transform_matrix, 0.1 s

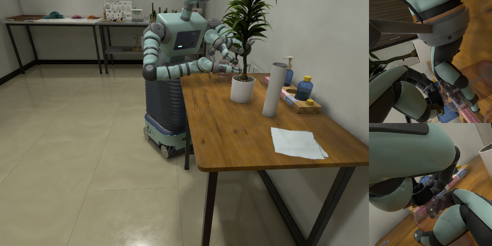R 585 48 802, 2 98 -21, 100 -1 2, 34, tips 15 17 103, 17 64 104, 5 63 105. L 586 23 851, 56 64 -53, -75 66 -1, 20, tips 11 -21 105, 20 -54 105, 7 -54 104. Base. Camera 1457 -945 1180, -70 51 -49, 58 82 2
right matrix: -0.013 1.000 0.017 0.585 0.207 -0.014 0.978 0.048 0.978 0.016 -0.207 0.802; gripper: 0.034; thumb: 0.015 0.017 0.103; index: 0.017 0.064 0.104; middle: 0.005 0.063 0.105
left matrix: -0.348 -0.754 0.557 0.586 -0.406 0.657 0.635 0.023 -0.845 -0.005 -0.535 0.851; gripper: 0.020; thumb: 0.011 -0.021 0.105; index: 0.020 -0.054 0.105; middle: 0.007 -0.054 0.104
base: 0.000 0.000 0.000

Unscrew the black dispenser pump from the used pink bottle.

right matrix: 0.000 1.000 0.018 0.586 0.207 -0.018 0.978 0.048 0.978 0.003 -0.207 0.796; gripper: 0.020; thumb: 0.018 0.059 0.083; index: 0.017 0.035 0.095; middle: 0.004 0.047 0.099
left matrix: -0.351 -0.748 0.564 0.587 -0.395 0.664 0.635 0.023 -0.849 0.000 -0.528 0.851; gripper: 0.006; thumb: 0.013 -0.037 0.101; index: 0.019 -0.046 0.103; middle: 0.006 -0.047 0.102
